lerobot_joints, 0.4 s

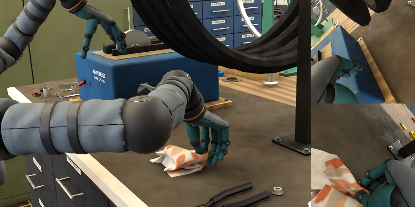R joints 94 44 -94 98 -110 57 -142, 534 -111 27, 2 1 -100, 93 38 2, 0, tips 17 49 121, 24 58 126, 5 53 124, -12 49 122, -28 51 110. L joints 99 55 -51 99 77 -107 37, 456 253 238, 0 0 -100, -100 0 0, 96, tips 15 12 123, 21 -106 124, 4 -106 125, -13 -107 122, -28 -104 102. Torso joints 674. Camera 15 -897 420, 44 86 -27, 88 -47 -5
{"right_j1.pos": 93.8, "right_j2.pos": 44.3, "right_j3.pos": -93.6, "right_j4.pos": 97.9, "right_j5.pos": -110.1, "right_j6.pos": 56.9, "right_j7.pos": -141.6, "right_grip.pos": 0, "right_thumb_x.pos": 16.9, "right_thumb_y.pos": 49.3, "right_thumb_z.pos": 120.5, "right_index_x.pos": 24.4, "right_index_y.pos": 57.6, "right_index_z.pos": 125.9, "right_middle_x.pos": 4.8, "right_middle_y.pos": 53.0, "right_middle_z.pos": 124.3, "right_ring_x.pos": -12.4, "right_ring_y.pos": 49.0, "right_ring_z.pos": 122.0, "right_little_x.pos": -27.5, "right_little_y.pos": 51.0, "right_little_z.pos": 109.7, "left_j1.pos": 99.2, "left_j2.pos": 55.5, "left_j3.pos": -51.4, "left_j4.pos": 99.4, "left_j5.pos": 76.6, "left_j6.pos": -106.8, "left_j7.pos": 36.7, "left_grip.pos": 100, "left_thumb_x.pos": 15.0, "left_thumb_y.pos": 12.0, "left_thumb_z.pos": 123.1, "left_index_x.pos": 21.1, "left_index_y.pos": -105.7, "left_index_z.pos": 124.2, "left_middle_x.pos": 4.0, "left_middle_y.pos": -106.2, "left_middle_z.pos": 125.3, "left_ring_x.pos": -12.6, "left_ring_y.pos": -106.9, "left_ring_z.pos": 121.5, "left_little_x.pos": -28.1, "left_little_y.pos": -104.4, "left_little_z.pos": 102.2, "t1.pos": 674.1}

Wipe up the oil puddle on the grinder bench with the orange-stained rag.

{"right_j1.pos": 93.1, "right_j2.pos": 46.0, "right_j3.pos": -93.4, "right_j4.pos": 95.8, "right_j5.pos": -108.6, "right_j6.pos": 55.5, "right_j7.pos": -145.7, "right_grip.pos": 0, "right_thumb_x.pos": 21.1, "right_thumb_y.pos": 77.7, "right_thumb_z.pos": 102.3, "right_index_x.pos": 19.0, "right_index_y.pos": 33.3, "right_index_z.pos": 114.4, "right_middle_x.pos": 5.1, "right_middle_y.pos": 42.5, "right_middle_z.pos": 118.9, "right_ring_x.pos": -12.4, "right_ring_y.pos": 49.0, "right_ring_z.pos": 122.0, "right_little_x.pos": -27.5, "right_little_y.pos": 51.0, "right_little_z.pos": 109.7, "left_j1.pos": 99.2, "left_j2.pos": 55.5, "left_j3.pos": -51.4, "left_j4.pos": 99.4, "left_j5.pos": 76.6, "left_j6.pos": -106.8, "left_j7.pos": 36.7, "left_grip.pos": 100, "left_thumb_x.pos": 15.0, "left_thumb_y.pos": 12.0, "left_thumb_z.pos": 123.1, "left_index_x.pos": 21.1, "left_index_y.pos": -105.7, "left_index_z.pos": 124.2, "left_middle_x.pos": 4.0, "left_middle_y.pos": -106.2, "left_middle_z.pos": 125.3, "left_ring_x.pos": -12.6, "left_ring_y.pos": -106.9, "left_ring_z.pos": 121.5, "left_little_x.pos": -28.1, "left_little_y.pos": -104.4, "left_little_z.pos": 102.2, "t1.pos": 674.1}
